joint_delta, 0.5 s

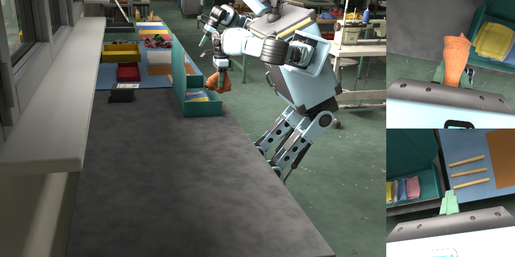R joints 110 93 -60 137 87 -85 45, 401 -392 242, 48 0 -88, -1 -100 0, 0. L joints 134 49 -97 119 102 -90 68, 435 208 185, 0 0 -100, -1 -100 0, 24. Torso joints 395. Base. Camera 877 1901 710, -17 -90 -40, -98 18 2

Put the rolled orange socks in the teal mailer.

R500499500500500499501501 L500500500499500500498499 B490445500
